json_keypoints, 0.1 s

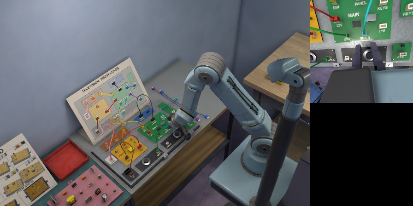R 492 129 86, 53 6 -84, 11 -99 0, 20. Base. Camera -267 877 1343, 53 -46 -71, -71 -70 -7
{"arm": {"points": [427.7, 122.7, 187.3, 489.5, 149.5, 86.0, 493.9, 109.5, 86.1]}, "base": [0.0, 0.0, 0.000]}

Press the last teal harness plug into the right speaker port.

{"arm": {"points": [435.4, 108.1, 214.1, 480.2, 140.3, 105.6, 490.6, 101.4, 105.8]}}
